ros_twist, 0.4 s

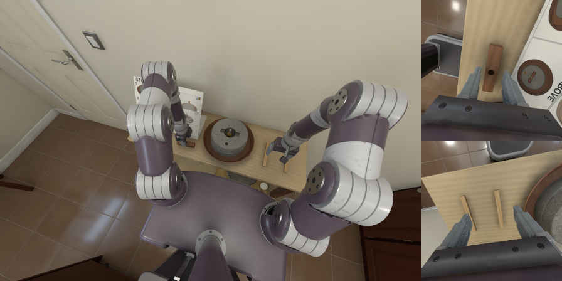R 384 -208 157, 1 0 -100, -1 100 0, 83. L 365 294 54, 0 0 -100, 100 9 0, 42. Base. Head 17 62. Camera 4 20 867, 44 14 -89, 30 -95 0

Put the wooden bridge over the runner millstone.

right_twist: {linear: {x: 0.000, y: 0.000, z: 0.000}, angular: {x: 0.00, y: 0.00, z: 0.00}}
right_gripper: {position: 0.083}
left_twist: {linear: {x: 0.000, y: -0.003, z: -0.081}, angular: {x: 0.00, y: 0.00, z: 0.00}}
left_gripper: {position: 0.042}
cmd_vel: {linear: {x: 0.000, y: 0.000}, angular: {z: 0.000}}
head: {pan: 0.00, tilt: 0.00}
